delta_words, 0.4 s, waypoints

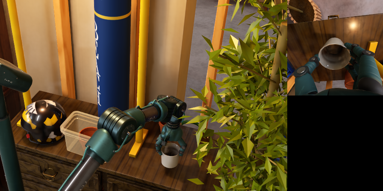R 170 1311 1345, 0 100 0, -92 0 39, 78, tips 0 -51 144, 35 32 146, 12 47 147, -12 44 147, -35 32 146. Camera 1437, 2 60 80, 100 -4 0

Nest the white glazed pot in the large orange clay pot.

R left 122 up 82 away 13 ccw 1 close 14t500515499i500497499m500491500r500490499l500494499
